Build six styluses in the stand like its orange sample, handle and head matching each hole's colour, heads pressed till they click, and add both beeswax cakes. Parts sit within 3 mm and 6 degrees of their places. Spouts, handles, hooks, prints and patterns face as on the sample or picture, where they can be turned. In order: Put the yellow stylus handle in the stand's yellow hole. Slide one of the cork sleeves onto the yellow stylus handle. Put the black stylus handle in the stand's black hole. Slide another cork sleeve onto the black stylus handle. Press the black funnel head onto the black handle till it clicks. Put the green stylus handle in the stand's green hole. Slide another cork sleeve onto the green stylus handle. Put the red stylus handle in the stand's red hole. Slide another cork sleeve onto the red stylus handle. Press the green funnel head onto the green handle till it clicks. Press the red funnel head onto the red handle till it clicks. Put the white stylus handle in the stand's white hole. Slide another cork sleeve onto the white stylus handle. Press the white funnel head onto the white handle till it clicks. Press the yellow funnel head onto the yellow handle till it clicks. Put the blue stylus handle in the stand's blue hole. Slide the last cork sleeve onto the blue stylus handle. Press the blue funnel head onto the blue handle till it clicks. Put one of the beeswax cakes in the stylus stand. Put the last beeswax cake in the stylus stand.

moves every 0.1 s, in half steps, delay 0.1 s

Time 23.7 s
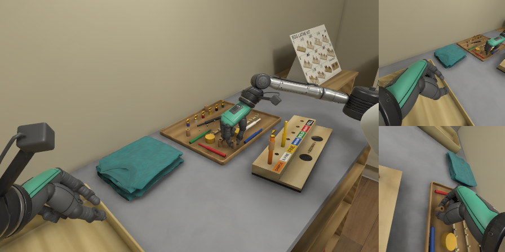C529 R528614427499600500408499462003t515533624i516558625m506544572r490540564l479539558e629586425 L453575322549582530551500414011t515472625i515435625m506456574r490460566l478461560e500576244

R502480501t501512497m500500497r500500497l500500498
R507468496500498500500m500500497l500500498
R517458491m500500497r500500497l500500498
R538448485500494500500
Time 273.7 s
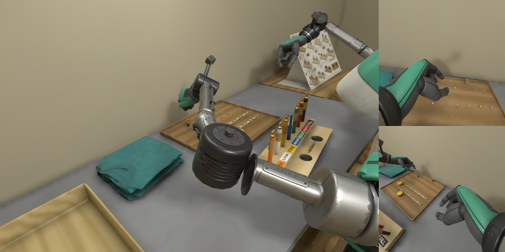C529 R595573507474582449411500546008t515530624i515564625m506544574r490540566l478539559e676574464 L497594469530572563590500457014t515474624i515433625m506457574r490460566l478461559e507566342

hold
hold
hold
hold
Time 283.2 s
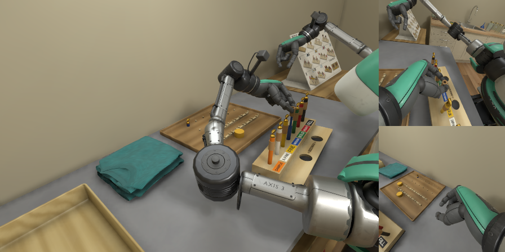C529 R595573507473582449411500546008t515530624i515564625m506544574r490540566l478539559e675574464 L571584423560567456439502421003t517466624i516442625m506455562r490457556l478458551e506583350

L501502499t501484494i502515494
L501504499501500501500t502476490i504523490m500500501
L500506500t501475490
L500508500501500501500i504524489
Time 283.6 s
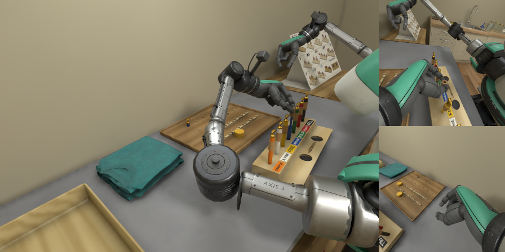C529 R595573507473582449411500546008t515530624i515564625m506544574r490540566l478539559e675574464 L571584423560567456439502421002t518465624i516442625m506455563r490457556l478458551e506584350

L500510500503500500500i505524489
L500512497503500500500
L500512497503500500500
L500512500
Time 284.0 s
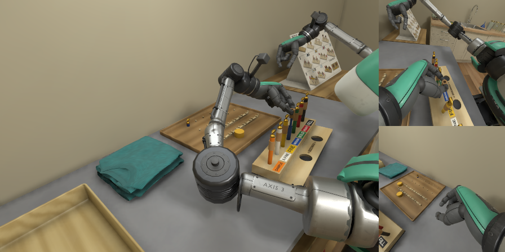C529 R595573507473582449411500546008t515530624i515564625m506544574r490540566l478539559e675574464 L571586423559568457439504421002t517465624i516442625m506455563r490457556l478458551e506585350

L500510500501500501500
L500508500
hold
hold
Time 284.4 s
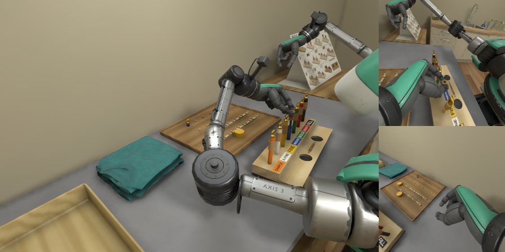C529 R595573507473582449411500546008t515530624i515564625m506544574r490540566l478539559e675574464 L571587423559569458439504421002t517465624i516442625m506455563r490457556l478458551e506585349

hold
L500506500
L501508499
L500510497
L499512499t500476490m500500499
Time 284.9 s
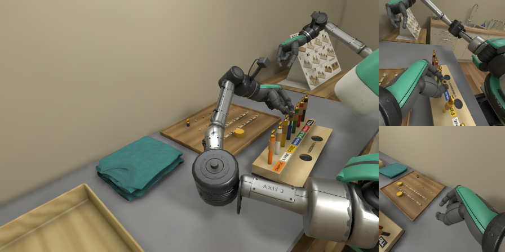C529 R595573507473582449411500546008t515530624i515564625m506544574r490540566l478539559e675574464 L571588423559569458439504421002t517465624i516442625m506455563r490457556l478458551e505586349

L500516500
L500520500
L500520500
L500518500
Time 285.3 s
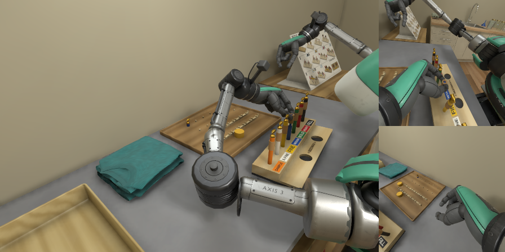C529 R595573507473582449411500546008t515530624i515564625m506544574r490540566l478539559e675574464 L571591423559569458439504421002t517465624i516442625m507455562r490457556l478458551e505588349

L501516499e499500496
L501516499
L500512500t499476490i505525489
L500510500
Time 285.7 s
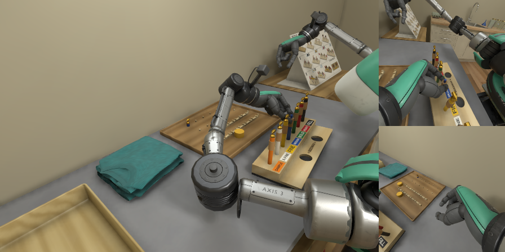C529 R595573507473582449411500546008t515530624i515564625m506544574r490540566l478539559e675574464 L571593423559569458439504421002t517465624i516442625m507455562r490457556l478458551e505588348

L500510500
hold
hold
hold
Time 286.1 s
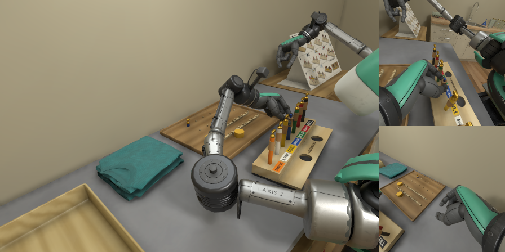C529 R595573508473582449411500546008t515530624i515564625m506544574r490540566l478539559e675574464 L571595423559569458439504421002t515465624i516441625m507455562r490457556l478458551e505588348

hold
hold
hold
hold
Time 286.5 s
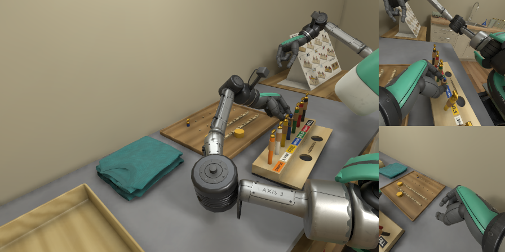C529 R595573507473582449411500546008t515530624i515564625m506544574r490540566l478539559e675574464 L571595423559569458439504421001t514465624i516441625m507455562r490457556l478458551e505588348

hold
hold
hold
hold
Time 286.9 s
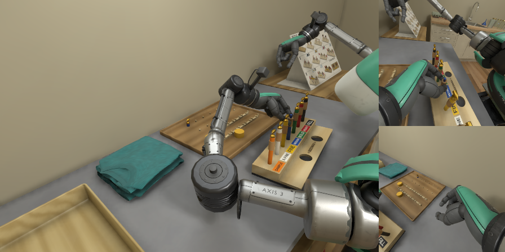C529 R595573507473582449411500546008t515530624i515564625m506544574r490540566l478539559e675574464 L571595423559569458439504421001t514465624i516441625m507455562r490457556l478458551e505588348

hold
hold
Lt504477490
hold
hold
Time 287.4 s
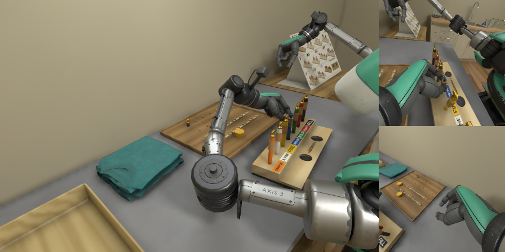C529 R595573507473582449411500546008t515530624i515564625m506544574r490540566l478539559e675574464 L571595423559569458439504421002t514465624i516441625m507455562r490457556l478458551e505588348

hold
hold
hold
hold
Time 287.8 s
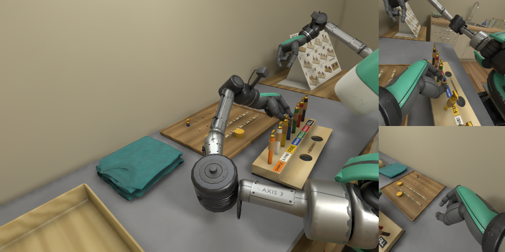C529 R595573507473582449411500546008t515530624i515564625m506544574r490540566l478539559e675574464 L571595423559569458439504421002t515465624i516442625m507455562r490457556l478458551e505588348

hold
hold
hold
hold
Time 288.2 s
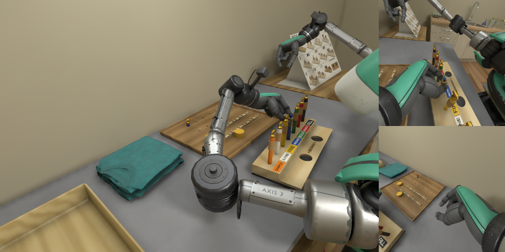C529 R595573507473582449411500546008t515530624i515564625m506544574r490540566l478539559e675574464 L571595423559569458439504421002t515465624i516442625m507455562r490457556l478458551e505588348

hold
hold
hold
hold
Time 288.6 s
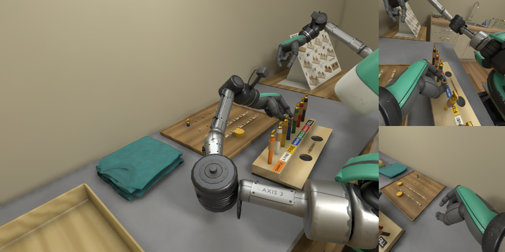C529 R595573507473582449411500546008t515530624i515564625m506544574r490540566l478539559e675574464 L571595423559569458439504421002t515465624i516442625m507455562r490457556l478458551e505588348

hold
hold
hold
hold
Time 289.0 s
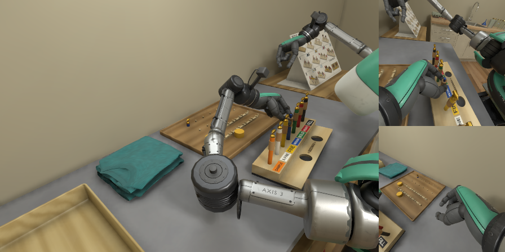C529 R595573507473582449411500546008t515530624i515564625m506544574r490540566l478539559e675574464 L571595423559569458439504421002t515465624i516442625m507455562r490457556l478458551e505588348

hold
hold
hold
Lt502486495i503516494
Lt500498499i500503499
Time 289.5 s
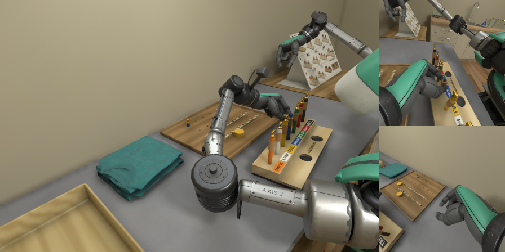C529 R595573507473582449411500546008t515530624i515564625m506544574r490540566l478539559e675574464 L571595423559569458439504421002t515465624i516442625m507455562r490457556l478458551e505588348

L500498500t500501500i500499500
Lt500501500i499498500
Lt500501500i500498500
Lt500502500i500498500
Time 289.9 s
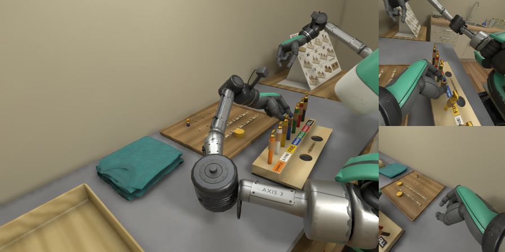C529 R595573507473582449411500546008t515530624i515564625m506544574r490540566l478539559e675574464 L571595423559569458439504421005t514467624i515439626m507455562r490457556l478458551e505588348

Lt501506500i500494500m500501503r500501502l500501502
Lm500501504r500501504l500501503
Lm500501508r500503505l501502506
Lm500499505r500501506l500501504
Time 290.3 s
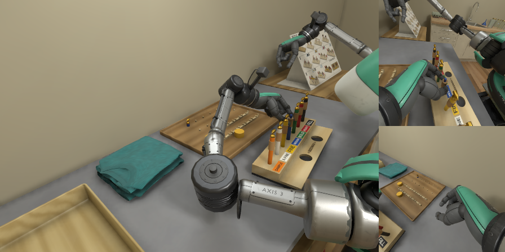C529 R595573507473582449411500546008t515530624i515564625m506544574r490540566l478539559e675574464 L571595423559569458439504421012t515472624i515434626m507456565r490458558l478459552e505588348

Lm500500503r500500504
L500498500m500500502r500499503l500500502
Lm500500502r500500502
L500496500m500500502r500500502
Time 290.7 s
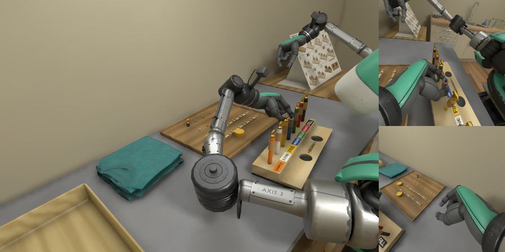C529 R595573507473582449411500546008t515530624i515564625m506544574r490540566l478539559e675574464 L571595423559569458439504421014t515473624i515433626m507456570r490459564l478460557e505588348

Lm500500502l501500501
L497498500m500500502r500500501l501500501
L496494501m500500502
L493486504l500501501
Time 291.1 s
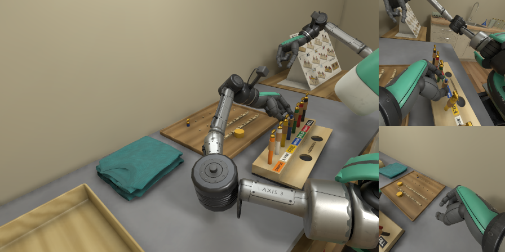C529 R595573507473582449411500546008t515530624i515564625m506544574r490540566l478539559e675574464 L570594423559569458439504421014t515473624i515433626m507456572r490459565l479460558e505588348

L484480510501496501500
L470478518504488504500
L454482525506480509500
L443494530506474511500e493480479
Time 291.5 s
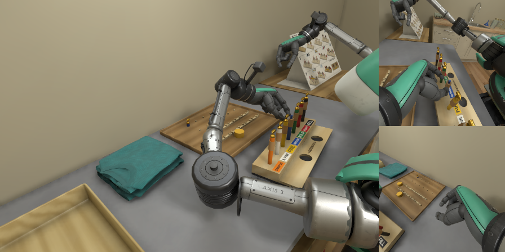C529 R595573508473582449411500546008t515530624i515564625m506544574r490540566l478539559e675574464 L565590427560571463444504417014t515473624i515433626m507456574r490459566l479461559e505585348

L437504533506468511500e492482474
L437508533505466514500e492486474
L437510533505466514500e493488479
L437510533505466514500e495486483
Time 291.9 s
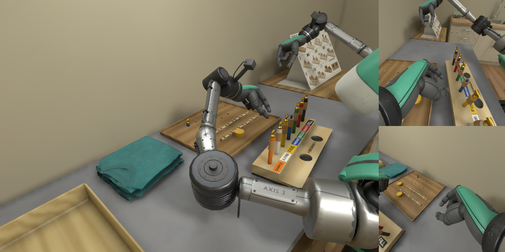C529 R595573507473582449411500546008t515530624i515564625m506544574r490540566l478539559e675574464 L552591435559578480464503407014t515473624i515433626m507456574r490459566l478461559e503582343

L437508533503466514500e497484486
L439508535503466514500e499484490
L439508535501466516500
L439510535501466516500
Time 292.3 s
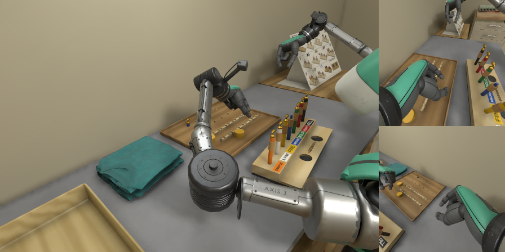C529 R595573507473582449411500546008t515530624i515564625m506544574r490540566l478539559e675574464 L538594443554584496488502401014t515473624i515433626m507456574r490459566l478461559e503579340

L439508535501466516500
L439508535498466516500
L440508536498468516500e507476510
L440510536497468517500
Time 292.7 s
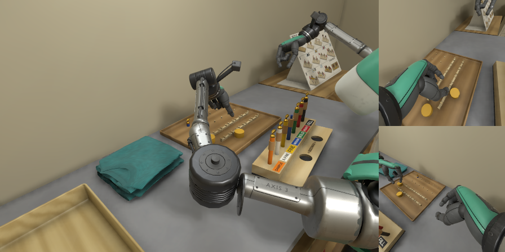C529 R595573507473582449411500546008t515530624i515564625m506544574r490540566l478539559e675574464 L524596451544589507513502401014t515473624i515433626m507456574r490459566l478461559e504575342

L440510536496466515500
L440508536494466514500
L442508537494466514500
L440510539494466514500
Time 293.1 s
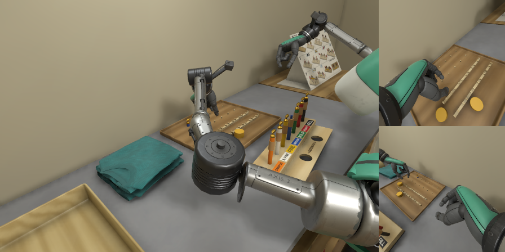C529 R595573507473582449411500546008t515530624i515564625m506544574r490540566l478539559e675574464 L512598458533593513534501406014t515473624i515433626m507456574r490459566l478461559e506572346

L440512539494466514500e525480543
L440510539491466514500
L443508536490468513500
L449510533491472511500
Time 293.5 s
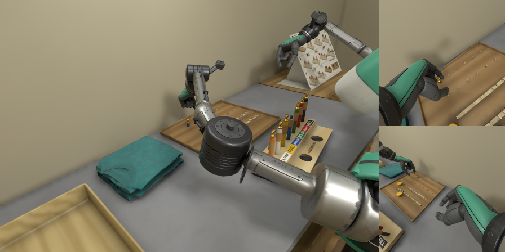C529 R595573507473582449411500546008t515530624i515564625m506544574r490540566l478539559e675574464 L496601467519597514559500419014t515473624i515433626m507456574r490459566l478461559e514568359

L457512528494478508500
L477520517496484504500
L490522507497492503500
hold
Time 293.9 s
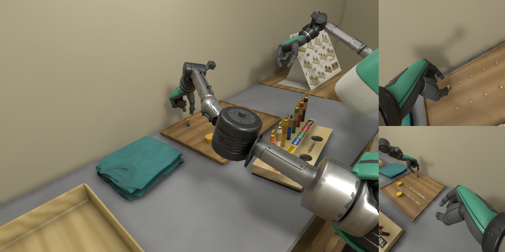C529 R595573508473582449411500546008t515530624i515564625m506544574r490540566l478539559e675574464 L489604472513598512570500428014t515473624i515433626m507456574r490459566l478461559e518569366

L500502500
hold
hold
L501512496t500497501i500503500
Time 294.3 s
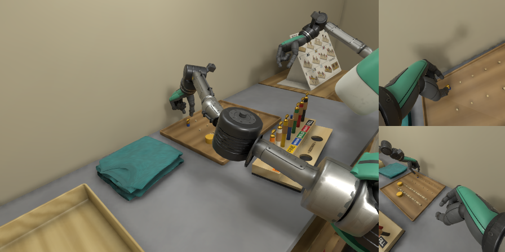C529 R595573507473582449411500546008t515530624i515564625m506544574r490540566l478539559e675574464 L488605472512599512570500429014t515473624i515433626m507456574r490459566l478461559e519570366

L499526493t500498500i500505499
L499532493503502500500t500489498i501513497m500500498r500500498l500499498
L499528496t500499500i500502500m499500501r500501500l501500500
L500522497500500500500t501492498i501507498m500500499r500500499l501500499
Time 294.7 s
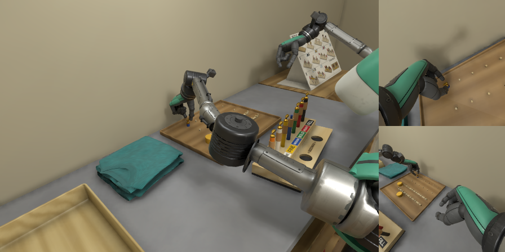C529 R595573507473582449411500546008t515530624i515564625m506544574r490540566l478539559e675574464 L488611471512598513570501428003t515467623i516442624m507456573r490460565l479461558e516572363

L500516500t500504501i499494501m500500502r500500501l500500501e500500500
Lm500500501l500500501
L500502500
L501498499
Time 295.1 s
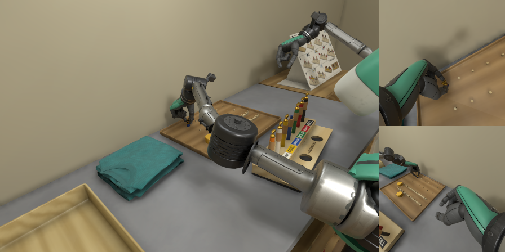C529 R595573508473582449411500546008t515530624i515564625m506544574r490540566l478539559e675575464 L488614471512598512570501428007t515469624i515437625m506456574r490460566l479461559e516572363

hold
Lt500497500i500501500
L501500499t500495500i500503500
hold
L501498499t499496500i500503500
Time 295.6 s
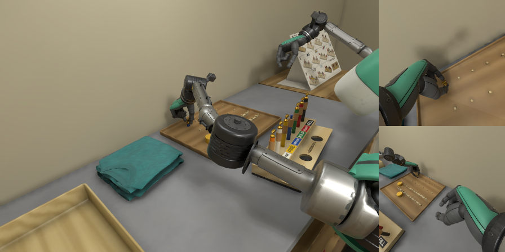C529 R595573507473582449411500546008t515530624i515564625m506544574r490540566l478539559e675574464 L488614471512598512570500428006t515468624i515437625m506456574r490460566l479461559e515572363

L501498499t500496500i501503500
Li501503500
Lt500496500i500503500
Lt500496500i500503500
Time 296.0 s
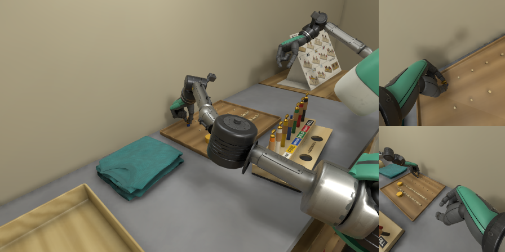C529 R595573507473582449411500546008t515530624i515564625m506544574r490540566l478539559e675574464 L488614471512598512570500428000t515463624i516441625m506456574r490460566l479461559e515572363

Lt500496500i500504500
Lt500498499i500503499m500500499
L500498500t501494497i501507497m500500497r500500497l500500498
L500488500t501493497i501507497l501500497
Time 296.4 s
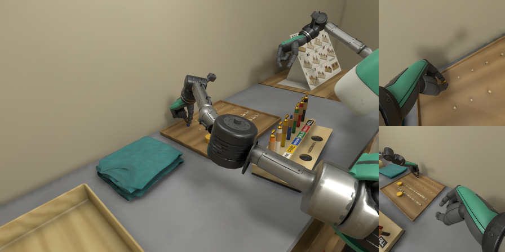C529 R595573507473582449411500546008t515530624i515564625m506544574r490540566l478539559e675574464 L488614471512598512570501428000t515462625i516443625m506456574r490460566l479461559e515572363

L504476499t501491497i501507498m500500497r500500497
L516466493m500500497r500500497l501499497
L530462488500498500500m500500497r500500497
L551458478500496500500m500500497l500500498
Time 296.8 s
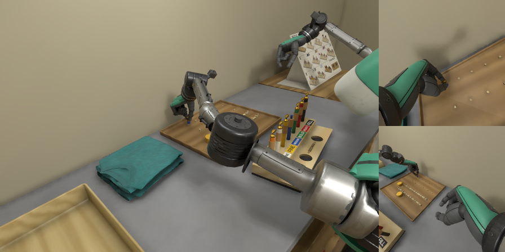C529 R595573508473582449411500546008t515530624i515564625m506544574r490540566l478539559e675574464 L490608470512598513570500428000t515461624i516443625m506456570r490460562l479460556e515569362

L570458471500494500500i501508497m500500497r500500497l500500498e492460466
L583456464501494501500e492456463
L590454463500496500500m500500497r500499497l500499498e499458467
L590456463500496500500e503462475
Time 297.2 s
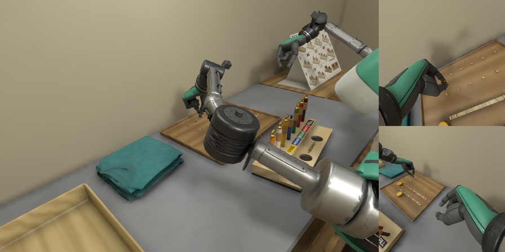C529 R595573507473582449411500546008t515530624i515564625m506544574r490540566l478539559e675574464 L506599464511598514573502431000t515461624i516444625m506456567r491460559l479460553e514560354

L590456463500494500500e509460480
L590452463500494500500i501507498m500500497r499499499l500499499
L592452463500494500500
L591454464500494500500
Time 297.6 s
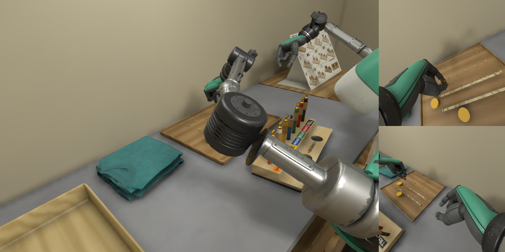C529 R595573508473582449411500546008t515530624i515564625m506544574r490540566l478539559e675574464 L522591457510598515575503434000t515461624i516444625m506456565r490459557l479459552e515554350

L590456466499496499500m500499499r500499499l500499499
L580460470499496499500e524466499
L567466474500496500500e525466500
L550476479
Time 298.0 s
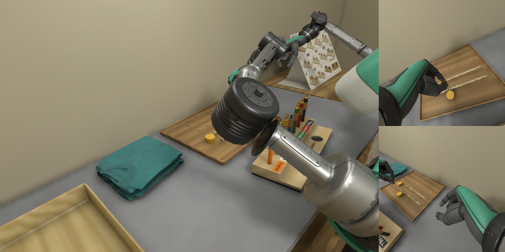C529 R595573508473582449411500546008t515530624i515564625m506544574r490540566l478539559e675574464 L541581450509598516578503437000t515461624i516444625m507455562r490458556l478458551e519547349

L533486485
L516494493499500499500
hold
hold
